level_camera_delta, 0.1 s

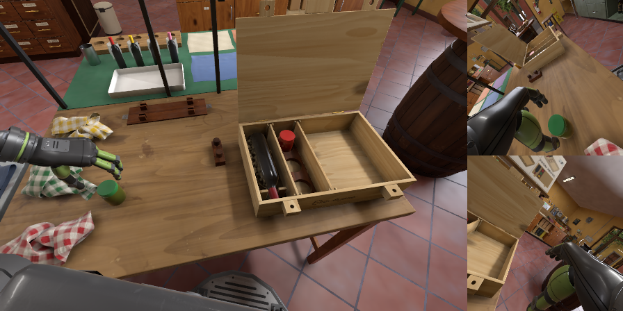R 502 299 225, 3 91 41, 5 -41 91, 96, tips 15 -12 123, 21 106 124, 4 106 125, -13 107 122, -28 104 102. L -325 420 257, 4 100 3, -93 5 -38, 70, tips 14 -4 125, 24 -89 125, 6 -89 125, -10 -40 66, -21 -39 59. Base. Head 10 52. Camera 527, 0 79 62, 100 0 0

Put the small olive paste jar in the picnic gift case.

R500500500t500500500i500500500r500500500 L500501501500500500501t500500500i500500500m500500500r500500500l500500500
